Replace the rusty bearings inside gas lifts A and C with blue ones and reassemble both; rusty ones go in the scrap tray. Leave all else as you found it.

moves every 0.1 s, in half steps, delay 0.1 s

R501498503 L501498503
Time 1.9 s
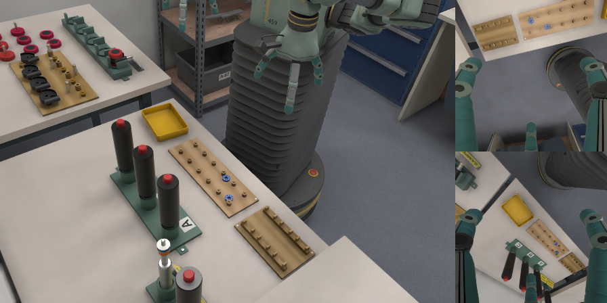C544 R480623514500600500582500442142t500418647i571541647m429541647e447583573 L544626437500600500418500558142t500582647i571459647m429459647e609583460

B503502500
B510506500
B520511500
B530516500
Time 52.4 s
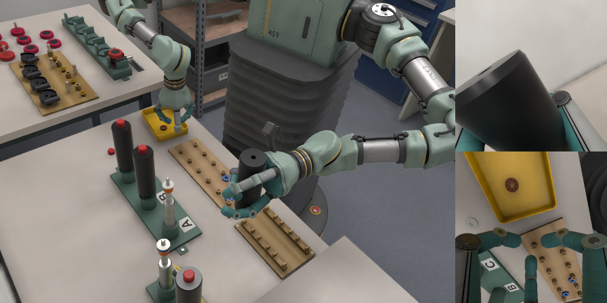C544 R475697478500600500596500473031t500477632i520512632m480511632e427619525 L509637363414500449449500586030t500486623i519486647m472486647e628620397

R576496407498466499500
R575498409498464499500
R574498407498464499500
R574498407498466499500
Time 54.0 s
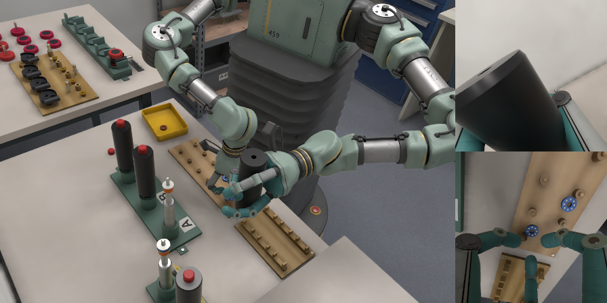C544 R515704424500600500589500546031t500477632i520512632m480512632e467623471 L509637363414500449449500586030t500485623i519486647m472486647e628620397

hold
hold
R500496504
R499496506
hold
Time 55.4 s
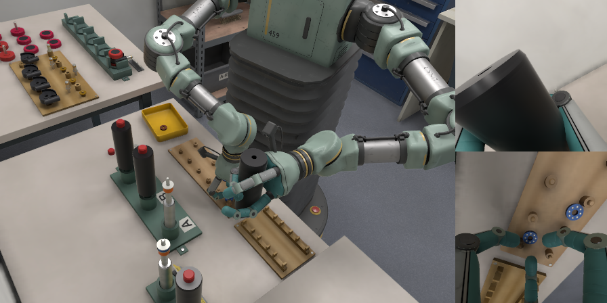C544 R516710424500600501584500555034t500475632i522513632m479512632e468627471 L509637363414500449449500586031t500485622i519486647m472486647e628620397

R500528504
R500518504
hold
Rt500500501i500500501m499500501
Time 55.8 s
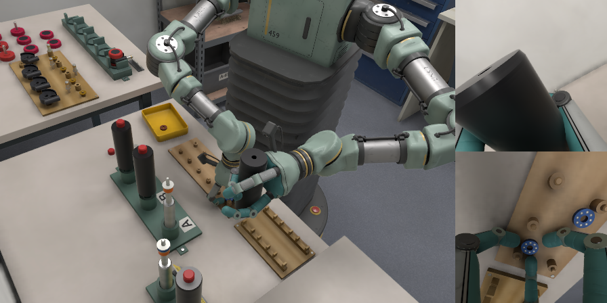C544 R516715424500600500584500555034t500475632i522513632m479512632e469631471 L509637363414500449449500586029t500487624i519486647m472486647e628620397

hold
hold
Rt500505501i496498501m503498501
hold
Rm504498501
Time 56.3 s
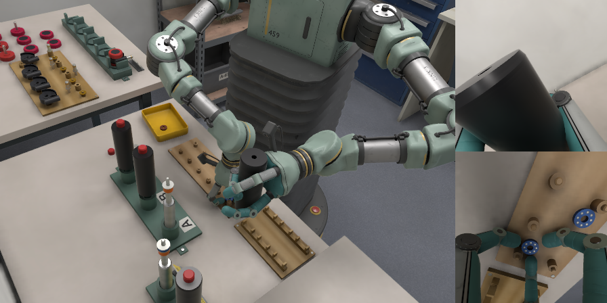C544 R516715424500600500584500555031t500477632i520512632m480512632e469631471 L509637363414500449449500586030t500486623i519486647m472486647e628620397

Rt500503500i496498500m504498500
Rt500503500i496498500m504498500
Ri496498500m504498500
Rt500503501i497498501m503498501
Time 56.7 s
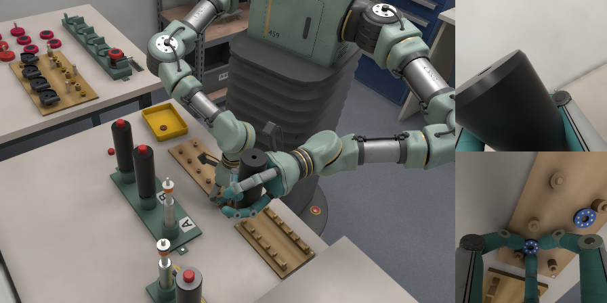C544 R516715424500600500584500555021t500482632i516509632m484510632e469631471 L509637363414500449449500586031t500485622i519486647m472486647e628620397

Rt500498501i501500501m499500501
Rt500502498i496498497m504497497
Rt500505496i492495494m508495494
Rt500508495i489493492m512493492
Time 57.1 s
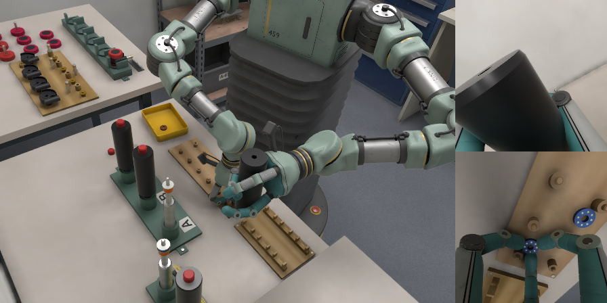C544 R516715424500600500584500555019t500482632i515509631m485509632e469631471 L509637363414500449449500586029t500487624i519486647m472486647e628620397

Ri490494493m511494493
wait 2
R500496504
R500488504
R500478504
R499466502
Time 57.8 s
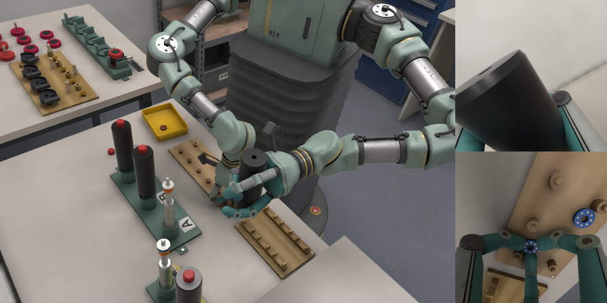C544 R516715425500600500584500555018t500483631i514508631m486508631e469631471 L509637363414500449449500586030t500485623i519486647m472486647e628620397

R499458502
R499456502
R501464503
hold
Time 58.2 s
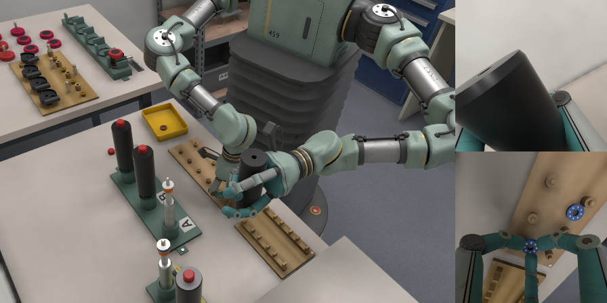C544 R516709424500600500584500555018t500483631i514508631m486508631e468626471 L509637363414500449449500586030t500486623i519486647m472486647e628620397

R500492504
hold
hold
R499496502
R499490502
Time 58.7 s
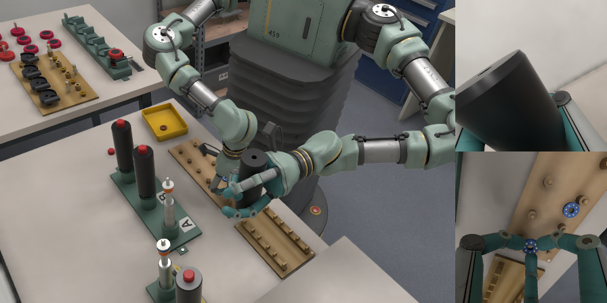C544 R516706425500600500584500555018t500483631i514508631m486508631e468624471 L509637363414500449449500586030t500486623i519486647m472486647e628620397

R499480502
R499464502500502500500
R497450501500508500500
R491442496500518500500
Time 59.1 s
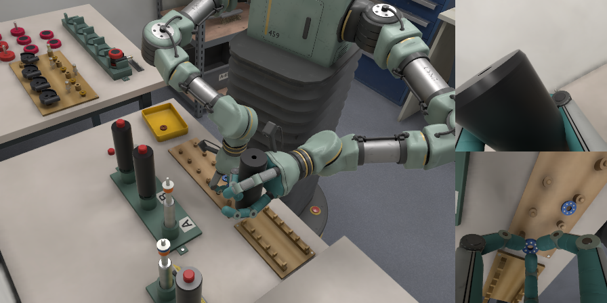C544 R516702424500600500584500554018t500483631i514508631m486508631e467622470 L509637363414500449449500586030t500485623i519486647m472486647e628620397

R482444487500530500500
R473448478500538500500
R466452473500542500500
R462452472500542500500
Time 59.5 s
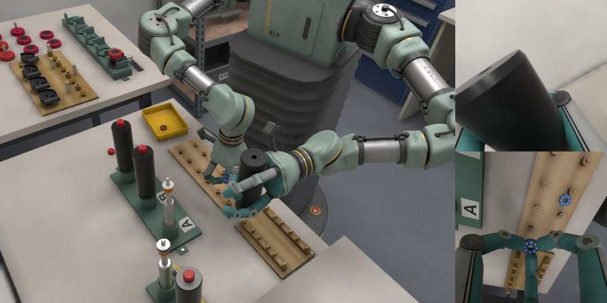C544 R512692421500600500593500536018t500483631i514508631m486508631e465617471 L509637363414500449449500586029t500487624i519486647m472486647e628620397

R462452472500542500500
R462452472500542500500
R464452472499542502500
R462452472499540502500
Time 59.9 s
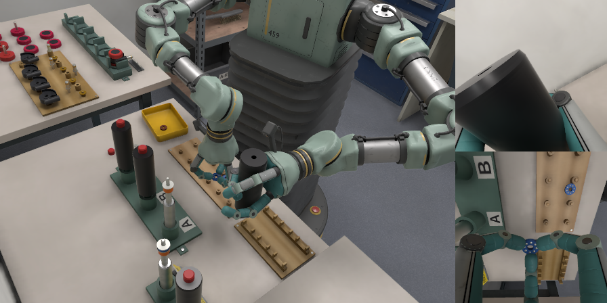C544 R505684415500600501600500509018t500483631i514508631m486508631e464612471 L509637363414500449449500586030t500486623i519486647m472486647e628620397

R464452472498540499500
R464454472498540499500
R462454472500542500500
R463452470499542502500
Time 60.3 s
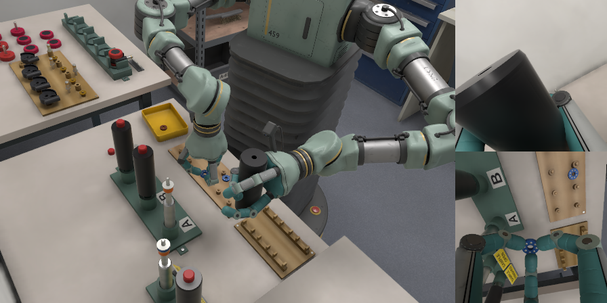C544 R498676409500600500598500483018t500483631i514508631m486508631e464608471 L509637363414500449449500586030t500486623i519486647m472486647e628620397

R464452472500542500500
R464452472500542500500
R464452472500540500500
R464452472499540502500
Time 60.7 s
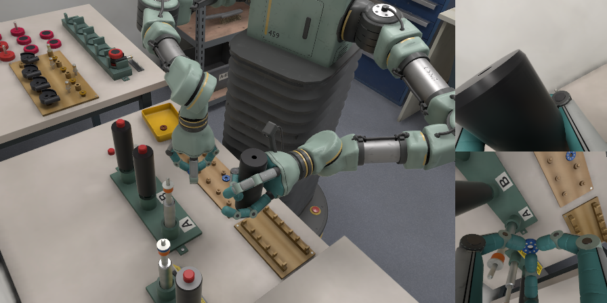C544 R491667403500600501590500456018t500483631i514508631m486508631e466603470 L509637363414500449449500586030t500486623i519486647m472486647e628620397

R462452472497542501500
R463456474498542499500
R463458474500542500500
R467466476500540500500
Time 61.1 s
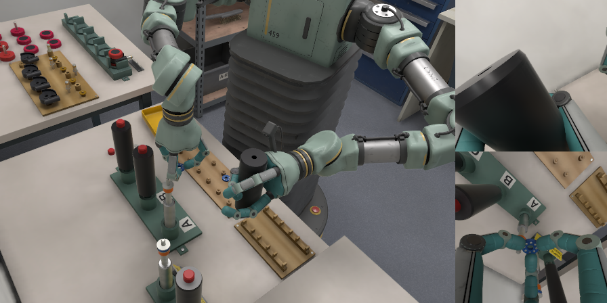C544 R484659397500600500575500434018t500483631i514508631m486508631e470599468 L509637363414500449449500586030t500487624i519486647m472486647e628620397

R473480481499540502500i491493494
R481494489499536502500
R488506497500530500500
R495510502500518500500
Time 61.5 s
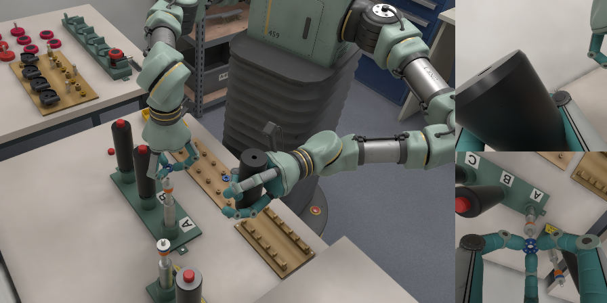C544 R479656393500600500556500417018t500482631i515508631m486508631e477598465 L509637363414500449449500586030t500486623i519486647m472486647e628620397

hold
hold
R501498507
hold
R501498507498502499500
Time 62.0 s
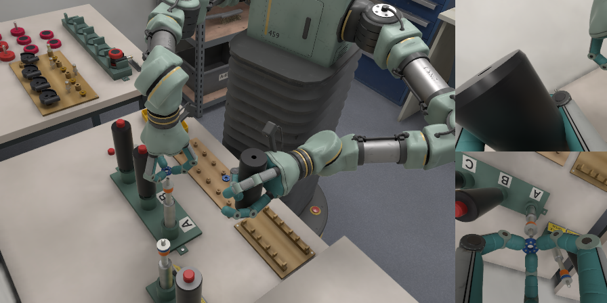C544 R478657393500600500551500414018t500482631i515508631m486508631e478599464 L509637363414500449449500586031t500485623i519486647m472486647e628620397

hold
hold
hold
hold
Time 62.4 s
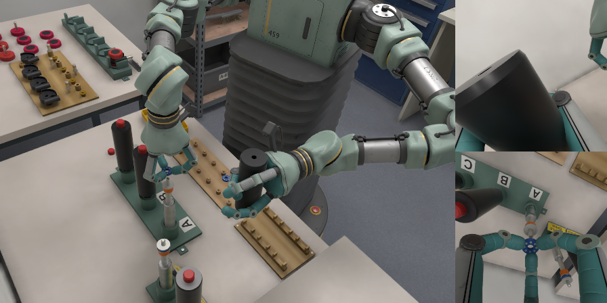C544 R478657393500600500550500414018t500482631i515508631m486508631e478599464 L509637363414500449449500586030t500486623i519486647m472486647e628620397

hold
R500498509
R502498510i490494493m510493493
hold
R501496507
hold
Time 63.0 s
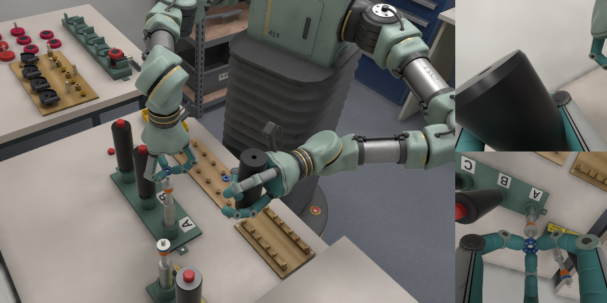C544 R478658393500600500550500414018t500482631i514508631m486508631e477599465 L509637363414500449449500586030t500485623i519486647m472486647e628620397

hold
R502510505
R500522504
R500528504
R499524506
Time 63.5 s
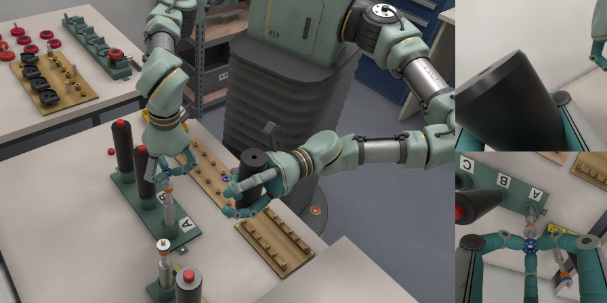C544 R479659393500600500550500414018t500482631i514508631m486508631e477600465 L509637363414500449449500586029t500487624i519486647m472486647e628620397

R501522507
R501522507
R501520507
R499518506
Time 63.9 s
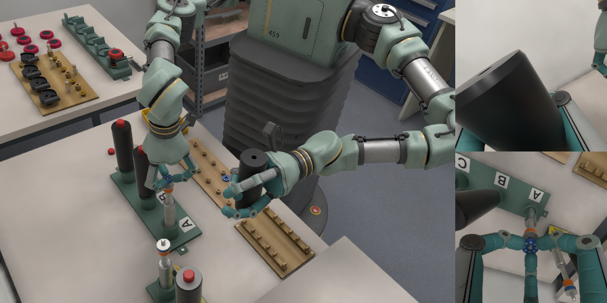C544 R479664393500600500550500414018t500482631i514508631m486508631e476603465 L509637363414500449449500586030t500486623i519486647m472486647e628620397

R499512506
hold
hold
hold
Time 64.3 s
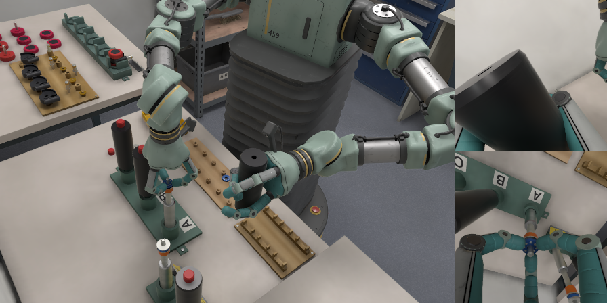C544 R478667393500600500550500414018t500482631i514508631m486508631e476605464 L509637363414500449449500586030t500485623i519486647m472486647e628620397

Rt500505497i493495495m508495494
Rt500502499i497498498m503498498
Rt500499500i501500500m499500500
Rt500498500i502501500m498501500
Rt500496500i503502500m497502500
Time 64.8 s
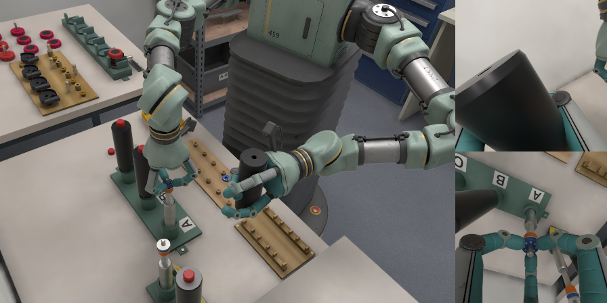C544 R478667393500600500550500414018t500482632i514508631m485508632e476605464 L509637363414500449449500586029t500487624i519486647m472486647e628620397

Rt500496500i504502500m496502500
Rt500495500i505503500m495503500
Rt500497501i504503501m496503501
Rt500498501i503502501m497502501
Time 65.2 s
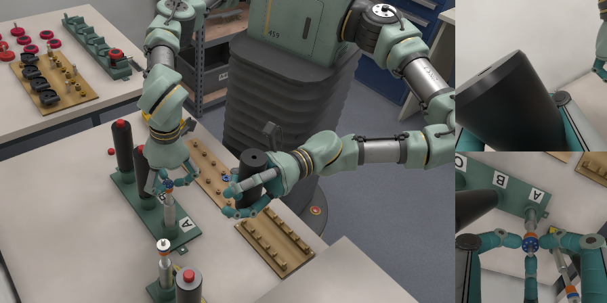C544 R478667393500600500550500414028t500477632i518510632m481510632e476605464 L509637363414500449449500586030t500486623i519486647m472486647e628620397

hold
R501494507
R501476507
R498454508
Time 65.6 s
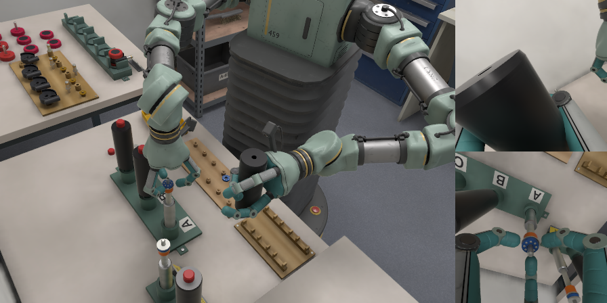C544 R479667393500600500551500414033t500475633i521512632m479512633e476605465 L509637363414500449449500586030t500485623i519486647m472486647e628620397

R492432523
R483426541
R470442570
R459468593
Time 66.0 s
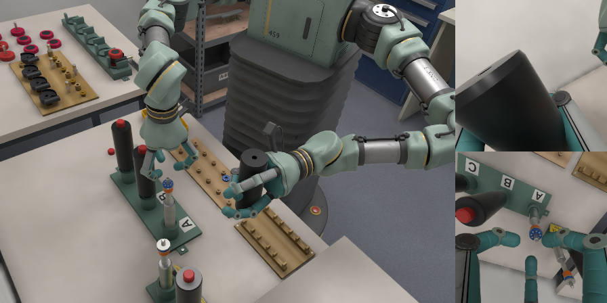C544 R477655397500600499550500414034t500475633i521512632m479512633e472598467 L510637363414500449449500586029t500487624i519486647m472486647e628620397

R450488609
R447496614
R447498614
R450498613
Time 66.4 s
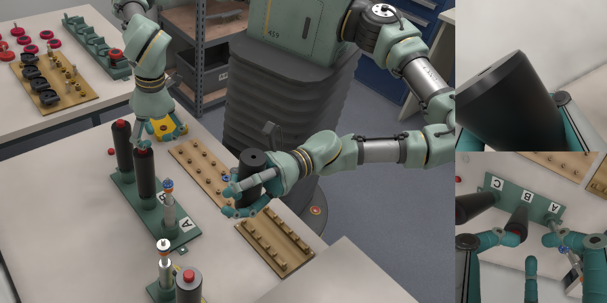C544 R468653417500600499550499414034t500475633i521512632m479512633e451594484 L509637363414500449449500586030t500486623i519486647m472486647e628620397

R450498613
R448498612
R447498614
R447498614
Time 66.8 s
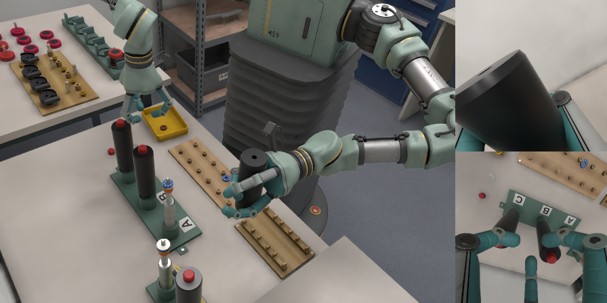C544 R458653438500600499550499414034t500475633i521512632m479512633e437594503 L509637363414500449449500586030t500486623i519486647m472486647e629620397

R448498612
R448500612
R450514607
R453534602
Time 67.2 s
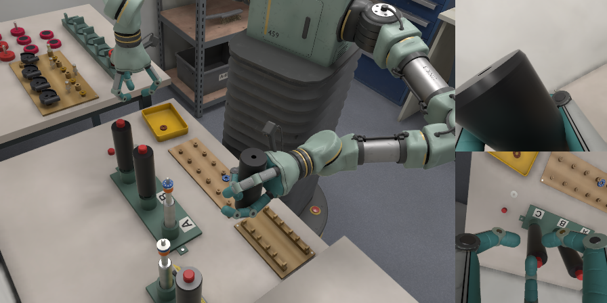C544 R449654459500600499550499414034t500475633i521512632m479512633e428595524 L509637363414500449449500586030t500486623i519486647m472486647e629620397

R463564580
R474590556
R486610531502500501500
R496616514e496558498
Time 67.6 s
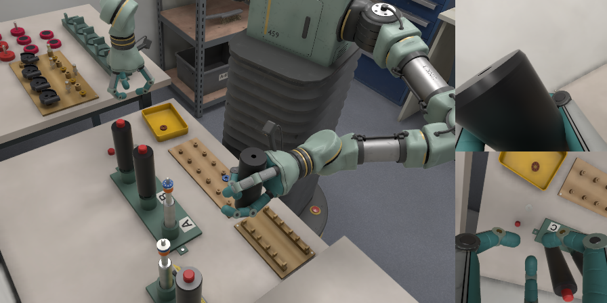C544 R442667473500600499551499414034t500475633i521512632m479512633e424602541 L509637363414500449449500586030t500487624i519486647m472486647e629620397

R500618504e501558489
R502618501e502560486
R501618503e505564485
R501614503e507562479
